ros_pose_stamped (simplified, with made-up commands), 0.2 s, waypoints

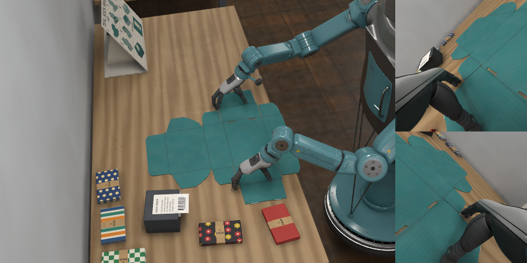R 639 -195 798, -7 0 -100, 100 0 -7, 96, tips 15 -12 123, 21 106 124, 4 107 125. L 642 210 798, -7 0 -100, -100 0 7, 96, tips 15 12 123, 21 -106 124, 4 -107 125. Base. Camera 892 1251 2119, -5 -71 -71, -99 14 -7
right_pose: {position: {x: 0.6394, y: -0.1950, z: 0.7976}, orientation: {x: -0.707, y: -0.706, z: 0.024, w: 0.023}}
right_gripper: {position: 0.0960}
right_thumb: {thumb_x: 0.0150, thumb_y: -0.0120, thumb_z: 0.1231}
right_index: {index_x: 0.0212, index_y: 0.1056, index_z: 0.1242}
right_middle: {middle_x: 0.0042, middle_y: 0.1072, middle_z: 0.1246}
left_pose: {position: {x: 0.6421, y: 0.2104, z: 0.7980}, orientation: {x: 0.705, y: -0.708, z: -0.027, w: 0.025}}
left_gripper: {position: 0.0960}
left_thumb: {thumb_x: 0.0152, thumb_y: 0.0120, thumb_z: 0.1231}
left_index: {index_x: 0.0212, index_y: -0.1057, index_z: 0.1242}
left_middle: {middle_x: 0.0040, middle_y: -0.1074, middle_z: 0.1246}
base: {forward: 0.0000, left: 0.0000, turn_left: 0.000}

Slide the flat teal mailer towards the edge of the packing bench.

right_pose: {position: {x: 0.6374, y: -0.1951, z: 0.7931}, orientation: {x: -0.708, y: -0.705, z: 0.030, w: 0.030}}
right_middle: {middle_x: 0.0040, middle_y: 0.1063, middle_z: 0.1253}
left_pose: {position: {x: 0.6400, y: 0.2105, z: 0.7932}, orientation: {x: 0.705, y: -0.708, z: -0.034, w: 0.032}}
left_thumb: {thumb_x: 0.0152, thumb_y: 0.0119, thumb_z: 0.1231}
left_middle: {middle_x: 0.0041, middle_y: -0.1061, middle_z: 0.1253}
